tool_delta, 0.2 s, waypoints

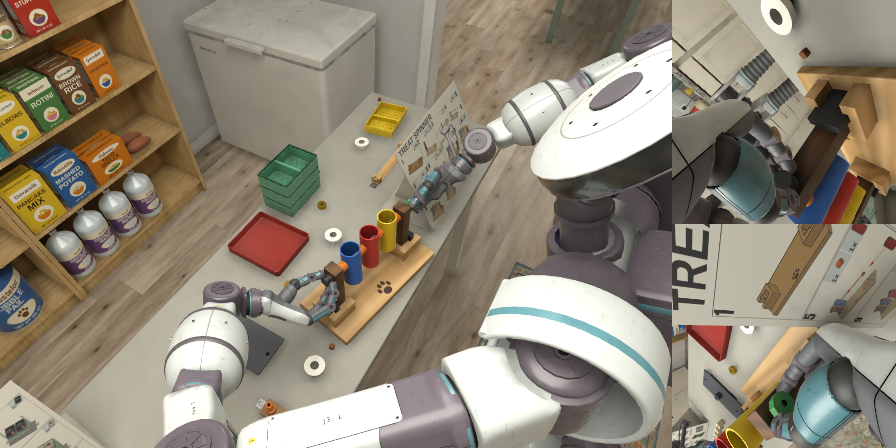R 155 922 847, -69 0 -72, -24 94 24, 11, tips 18 37 153, 27 81 155, 9 54 89. L -82 924 600, 69 0 72, -63 -49 60, 18, tips 21 -37 153, 34 -74 154, 9 -76 154. Base. Camera 1907, -4 76 65, 100 6 0

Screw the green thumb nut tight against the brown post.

R500500500501499500489t503499500i495501500m500500500 L500500499500500500485t501479494i498509497m499510495 B500500500
